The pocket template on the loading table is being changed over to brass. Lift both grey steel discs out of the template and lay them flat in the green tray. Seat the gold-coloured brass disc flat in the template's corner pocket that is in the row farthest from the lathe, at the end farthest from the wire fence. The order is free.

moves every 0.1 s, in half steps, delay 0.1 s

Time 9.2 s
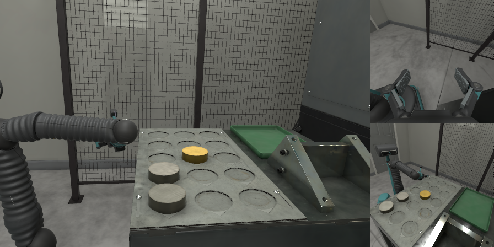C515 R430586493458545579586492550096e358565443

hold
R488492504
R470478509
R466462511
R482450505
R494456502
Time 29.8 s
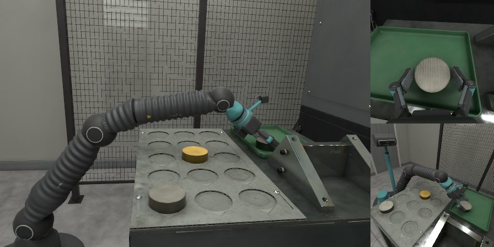C515 R571566458575562523530500405085e435558444

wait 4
R500500500
hold
hold
R492478498
R480458491500502500511
R459450470500506500500
R444460450500510500500
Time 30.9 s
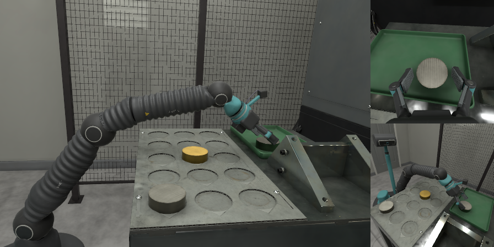C515 R567560456576562522528500404085e432556444

R431474433500516500500
R429492425500518500500
R427498419500520500500
R427500419498520502500
R425498421498520502500
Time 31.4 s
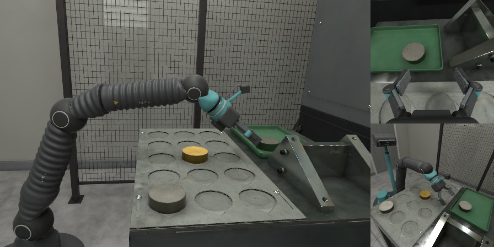C515 R548556435579561509512500401096e410545440

R427498421500520502500
R427498421500520500500
R427500419500520500500
R427500419498520502500
R427500421498520502500
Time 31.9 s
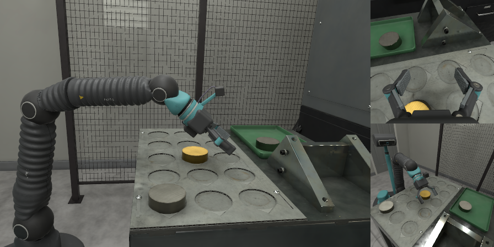C515 R528556414579561495494500400096e391540440

R427498421500520502500
R427498419500520502500
R429500419500520502500
R427500421500520500500
R427500419500520500500
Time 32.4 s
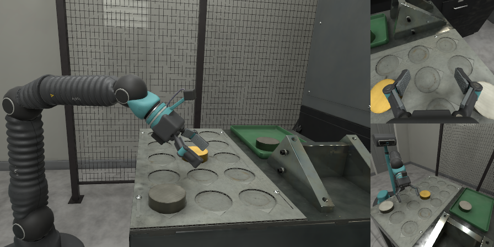C515 R509556392577561482476501403096e378538443

R427498419498520502500
R431498423498520502500
R437498429500518502500
R450500444500514502500
R466500461500510502500
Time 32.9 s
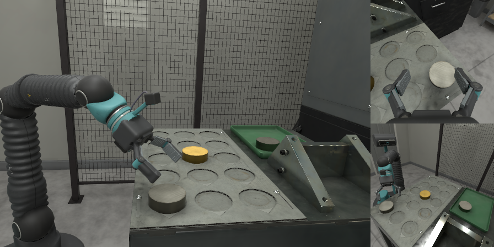C515 R491556373573562470461500408096e372538446

R483500481498506500500
R494500492
hold
hold
R510514498
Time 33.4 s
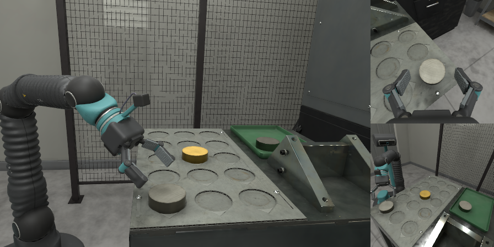C515 R489556371572561467459500409096e371539447

R516530495
R518540491
R514538493
R512534494
R508526496
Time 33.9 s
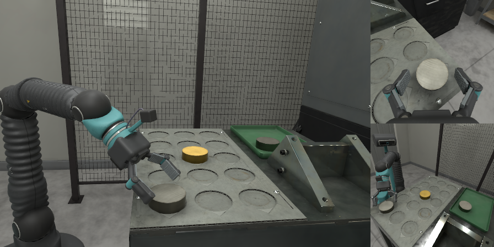C515 R493565369572561467459500409096e374538445

R504512498
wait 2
R500500500500500500460
R500500500500500500460
R500500500500500500460
hold
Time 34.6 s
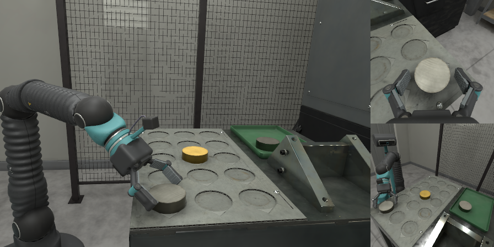C515 R494567369572561467459500409091e374538444

R500500500500500500460
R500500500500500500490
R500490500500500500490
R500474500500500500490
R500454500500500500500
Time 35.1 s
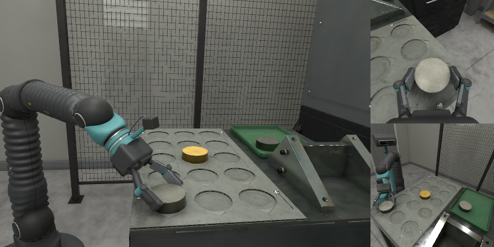C515 R494566369572562468459500409076e374538444

R498440500
R496446502
R496468502
hold
hold
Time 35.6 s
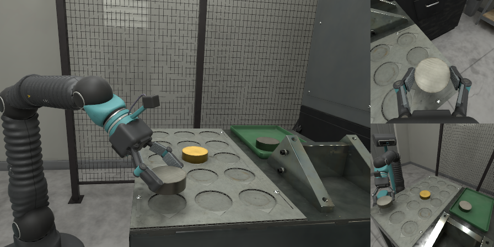C515 R493556369572562468459500409076e375538444

hold
R511496522500496498500
R524496547500490498500
R537494570500484500500
R545494584500482500500
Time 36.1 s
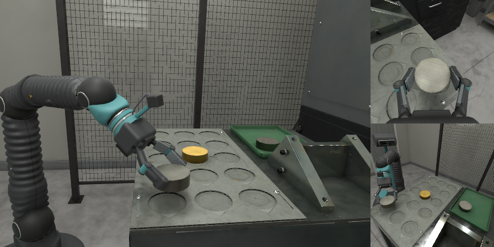C515 R497556375573562471463500407076e375538444

R550496592500480500500
R552496596500478498500
R552494596500478498500
R552494596500478500500
R550494596500476500500
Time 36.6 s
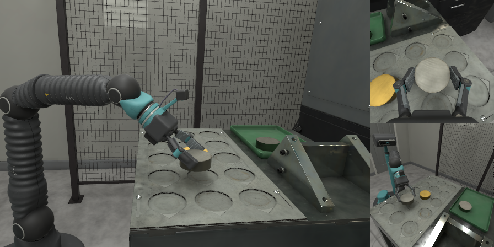C515 R511556400577562485481500402076e379539443

R550494596500476498500
R552494596500478498500
R552494596500478498500
R552494596502478500500
R550494596502478500500
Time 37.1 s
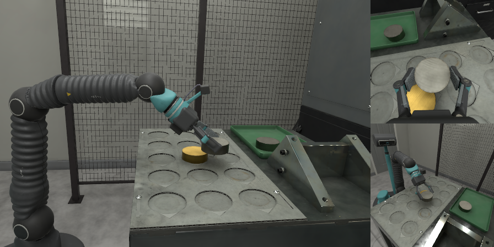C515 R526556426579562501502499400076e388539442

R552496596500478498500
R550494596500478498500
R550494596500478498500
R550494594500478498500
R552496594500478498500
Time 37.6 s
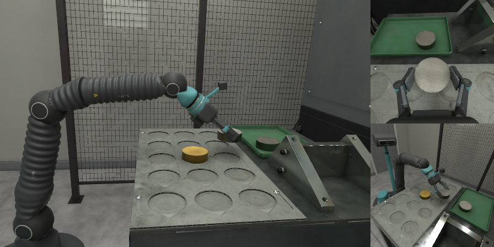C515 R540556452577562516521499402076e403542444

R552494594502478498500
R552496592502478500500
R555498586500480498500
R557504574500486498500
R558508558502490498500
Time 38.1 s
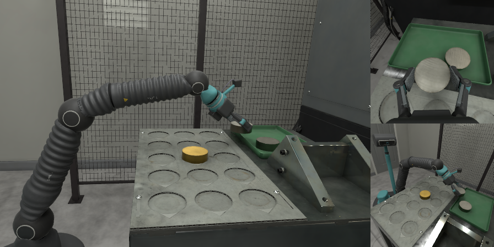C515 R554556476572562530539499408076e423550449

R550508540
R539508524
R520500511500498498500
hold
hold
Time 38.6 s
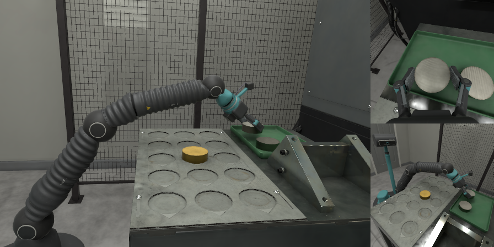C515 R565559484571562533543500410076e433557452

hold
R506510502
R514522507
R516530507
R508524504
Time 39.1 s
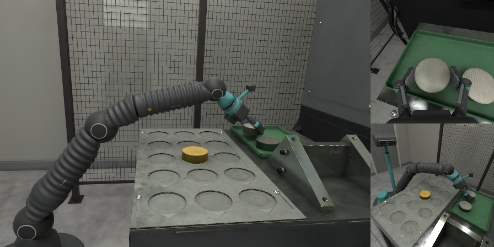C515 R567563485571562533543500410076e435558453

R502512502
R498506500500500500514
R498502498500500500509
hold
hold
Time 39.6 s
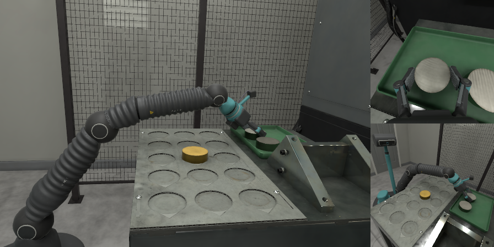C515 R568566485571561534543500410076e434558453

hold
hold
hold
hold
R492478498
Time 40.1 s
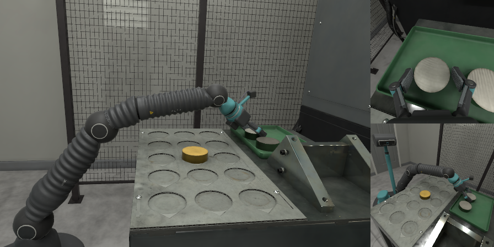C515 R568566485571561534543500410085e434558453

R480456489500502500511
R459450470500506500500
R442460454500508502500
R426474439500512502500
R423492431500514502500
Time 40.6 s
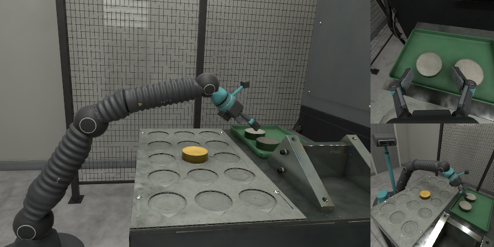C515 R556557476573562529537500407096e422550449

R421498429500516502500
R421498427498516504500
R419498427498516504500
R421500427498516504500
R421500429498516504500
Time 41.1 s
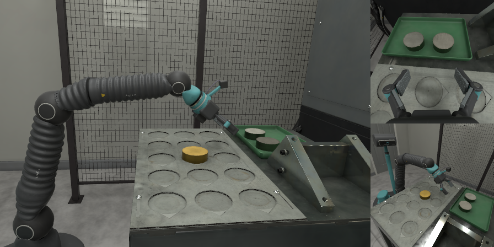C515 R534556456576563518523500403096e396541444

R421500427498516504500
R421498427500516504500
R423500427500516504500
R425500431498516504500
R431500437498514504500
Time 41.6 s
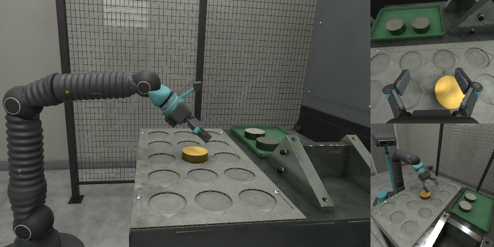C515 R513556437576565507509500400096e375538444

R446498450500512502500
R463500464500508502500
R483500481
R494500494498502502500
hold
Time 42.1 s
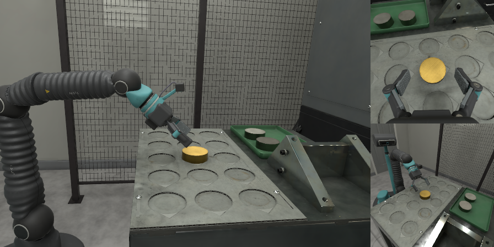C515 R504556429576565502503500400096e368539445

hold
R510514500
R518530501
R522540501
R518538501
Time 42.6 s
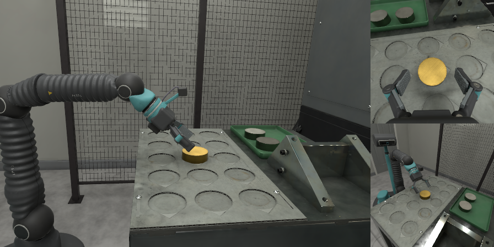C515 R507562429575566502503500400096e370539445

R514532501
R508524500
R504512500
hold
hold
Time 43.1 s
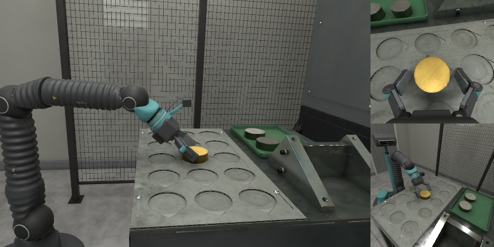C515 R509567429575566502503500400096e371538445

R500500500500500500460
R500500500500500500460
R500500500500500500460
hold
R500500500500500500460
R500500500500500500460
R500500500500500500490
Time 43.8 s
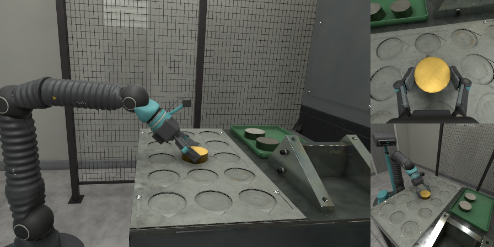C515 R509567429575566502503500400076e371538445

R500500500500500500490
R500496500500500500490
R500482500
R500462500
R498444500
R496438500
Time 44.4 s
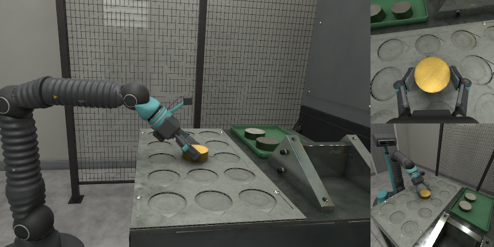C515 R510563429575566502503500400076e372538444

R498458500
R498482500
hold
hold
R481494481500506498500
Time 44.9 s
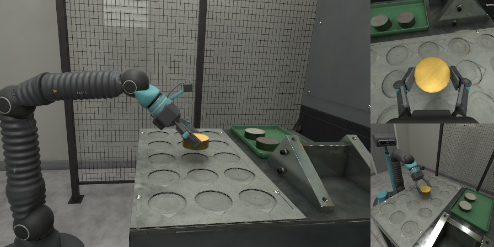C515 R509556429575566502503500400076e373538444

R464494456500512498500
R447492432500518500500
R441496416500522500500
R444496404500524500500
R452496396500526500500
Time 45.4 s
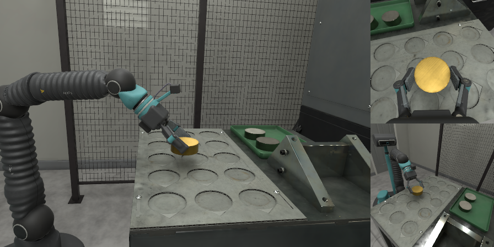C515 R498556413575565492489500401076e365539448

R468494391500528500500
R481494387498528500500
R499498386498526500500
R508500390500524500500
R510512404500518500500
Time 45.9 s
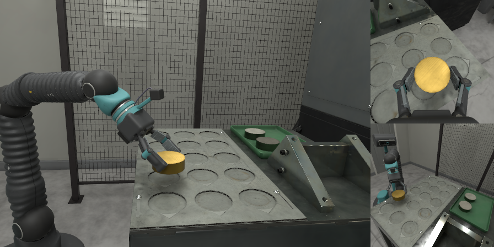C515 R493557384571566474466500406076e372538446

R501524424498512498500
R498530452
R497526478
R496514494
hold
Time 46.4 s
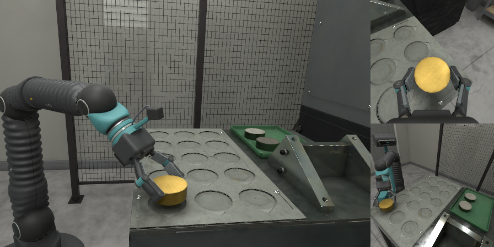C515 R494564369569565469459500409076e376538443

R498494500500500500500
hold
hold
R498500502
R498506502
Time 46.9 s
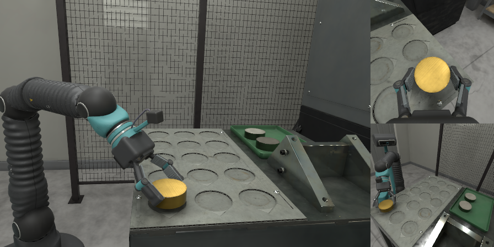C515 R494564369569566469459500409076e376538443

R498508502
R498506500
R498504500
R498502500
R498498502
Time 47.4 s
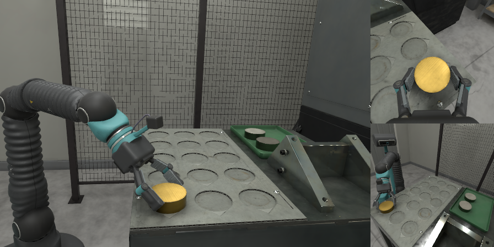C515 R494567369569566469459500409076e376538443

hold
hold
R500502500500500500516
hold
hold
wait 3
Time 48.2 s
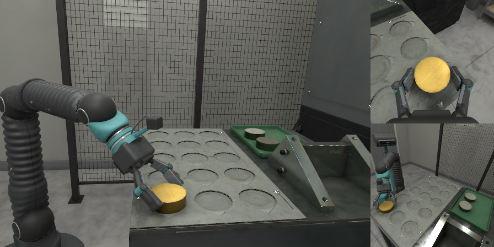C515 R494567369569566469459500409092e376538443

hold
hold
R496490502
R490474506
R482456509500500500504
R474442511
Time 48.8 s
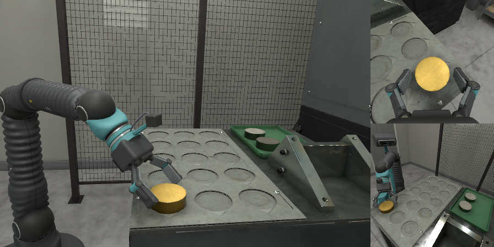C515 R492564370569566469459500409092e374538444

R467434515
R465434517
R467442515
R474454511
R484470507
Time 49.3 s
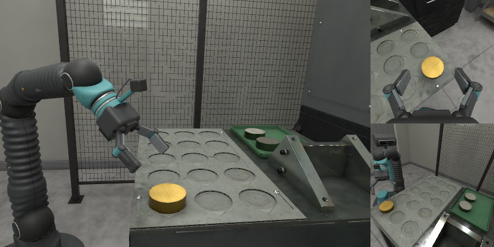C515 R484547374569565469459500409096e370539447

hold
hold
R500500500
hold
hold
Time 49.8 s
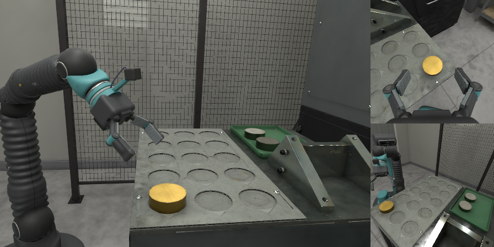C515 R482545374569566469459500409096e370539448

hold
hold
hold
hold
hold
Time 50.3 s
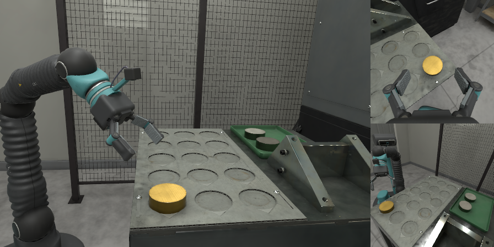C515 R482545374569566469459500409096e370539448

done
